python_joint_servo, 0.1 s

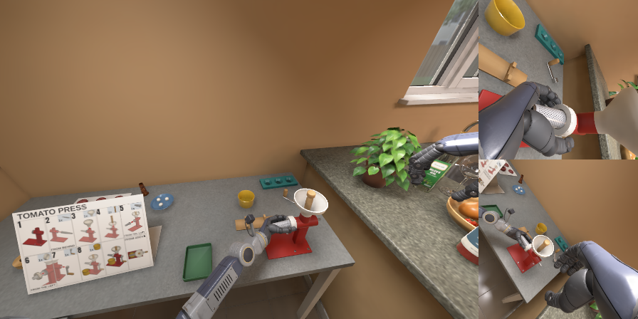R joints 79 100 -45 83 115 -102 -21, 404 -364 506, 0 0 -100, 76 65 0, 42, tips 15 18 124, 21 76 125, 4 75 126, -12 76 122, -28 78 109. L joints -21 16 -12 74 44 -17 69, 547 -150 154, 22 -98 3, -89 -18 42, 61, tips 15 -9 124, 21 -85 125, 4 -85 125, -12 -85 122, -28 -87 109. Torso joints 701. Base. Camera 122 7 723, 84 9 -54, 11 -99 0
right.servo_j([1.387, 1.749, -0.778, 1.446, 2.007, -1.780, -0.360])
right.gripper.move(0.042)
right.move_thumb(0.015, 0.018, 0.124)
right.move_index(0.021, 0.076, 0.125)
right.move_middle(0.004, 0.075, 0.126)
right.move_ring(-0.012, 0.076, 0.122)
right.move_little(-0.028, 0.078, 0.109)
left.servo_j([-0.359, 0.277, -0.213, 1.287, 0.772, -0.292, 1.206])
left.gripper.move(0.061)
left.move_thumb(0.015, -0.009, 0.124)
left.move_index(0.021, -0.085, 0.125)
left.move_middle(0.004, -0.085, 0.125)
left.move_ring(-0.012, -0.085, 0.122)
left.move_little(-0.028, -0.087, 0.109)
torso.move(0.701)
base.move(0.000, 0.000, 0.000)

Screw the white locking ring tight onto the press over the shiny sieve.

right.move_middle(0.003, 0.076, 0.126)
right.move_ring(-0.012, 0.075, 0.121)
left.servo_j([-0.433, 0.328, -0.072, 1.328, 0.619, -0.588, 1.582])
left.gripper.move(0.060)
left.move_index(0.021, -0.084, 0.125)
